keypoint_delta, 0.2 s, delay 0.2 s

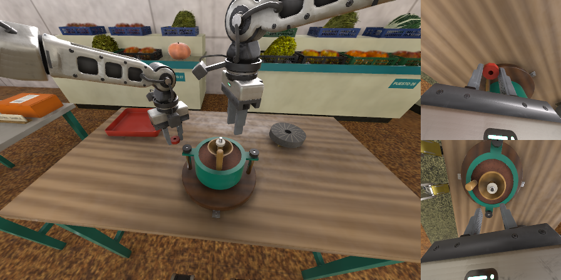R 64 212 304, 0 100 0, -25 0 97, 39. L -126 324 377, 0 100 0, 82 0 57, 34. Base. Head 3 41. Camera 438, 0 66 75, 100 0 0

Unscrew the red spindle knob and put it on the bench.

R468523502489501499508500502 L447539524475501476525501525 B500500500
